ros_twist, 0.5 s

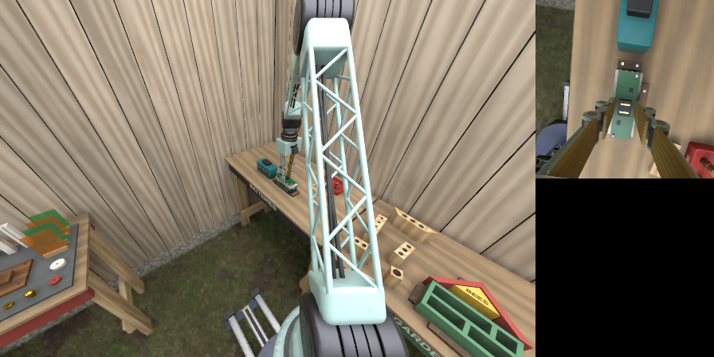R 680 -470 98, 0 0 -100, 0 -100 0, 40. Base. Camera 49 157 740, 63 -49 -60, -61 -79 0

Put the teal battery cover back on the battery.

twist: {linear: {x: 0.047, y: 0.000, z: 0.085}, angular: {x: 0.00, y: 0.00, z: 0.00}}
gripper: {position: 0.080}
cmd_vel: {linear: {x: 0.000, y: 0.000}, angular: {z: 0.000}}
